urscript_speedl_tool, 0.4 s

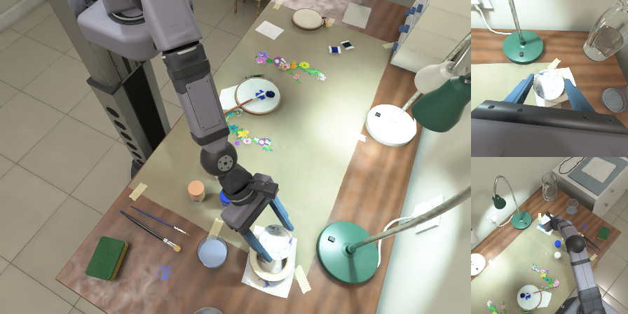R 122 687 147, 50 76 -40, -63 0 -78, 81. Camera 773, 3 88 47, 100 -3 0

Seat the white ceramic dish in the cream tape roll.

speedl(in_tool([-0.024, 0.054, 0.074, 0.00, 0.00, 0.00]), a=5)
rq_move(114)
